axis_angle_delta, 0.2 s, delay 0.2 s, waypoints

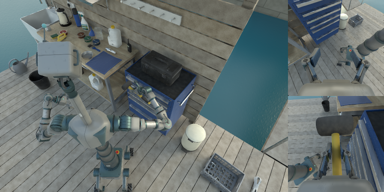R 481 -245 1072, 52 63 -58, 77 -64 -1, 23. L 326 265 1063, 15 -81 -57, -98 -19 1, 89. Base. Camera -509 -359 2281, 60 0 -80, 1 -100 0

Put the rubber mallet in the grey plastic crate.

right position: -0.1 0.1 0.2; rotation: 0.98 0.19 -0.08 0.7; gripper: 0.0
left position: -0.1 0.0 0.0; rotation: -0.08 -0.69 0.72 0.1
base: -5.4 -7.0 3.1
